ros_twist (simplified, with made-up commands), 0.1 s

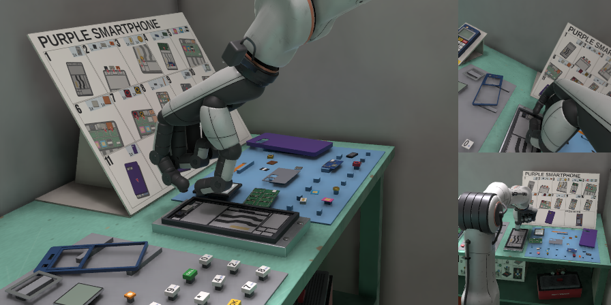R 689 38 806, 2 15 -99, 100 -8 1, 1, tips 24 50 155, 26 83 157, 9 62 98, -14 58 88, -31 57 79. Base. Camera 281 654 1098, 47 -83 -30, -88 -47 -5

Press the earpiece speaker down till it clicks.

twist: {linear: {x: -0.157, y: 0.001, z: 0.040}, angular: {x: -0.41, y: 0.16, z: 0.00}}
gripper: {position: 0.001}
thumb: {thumb_x: 0.000, thumb_y: 0.000, thumb_z: 0.000}
index: {index_x: 0.000, index_y: 0.000, index_z: 0.000}
middle: {middle_x: 0.000, middle_y: 0.004, middle_z: 0.011}
ring: {ring_x: 0.000, ring_y: -0.011, ring_z: -0.003}
little: {little_x: -0.003, little_y: 0.002, little_z: 0.016}
cmd_vel: {linear: {x: 0.000, y: 0.000}, angular: {z: 0.00}}
